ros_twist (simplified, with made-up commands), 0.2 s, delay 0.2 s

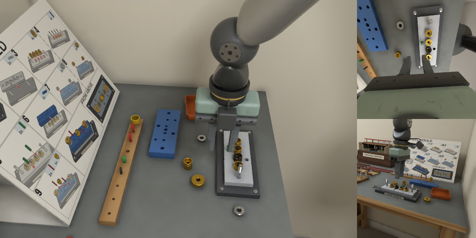R 502 -153 72, 1 0 -100, -100 0 -1, 29. Base. Camera 546 321 532, 7 -76 -64, -100 -9 0

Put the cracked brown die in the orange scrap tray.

twist: {linear: {x: -0.039, y: -0.010, z: -0.034}, angular: {x: 0.00, y: 0.00, z: 0.00}}
gripper: {position: 0.029}
cmd_vel: {linear: {x: 0.000, y: 0.000}, angular: {z: 0.00}}
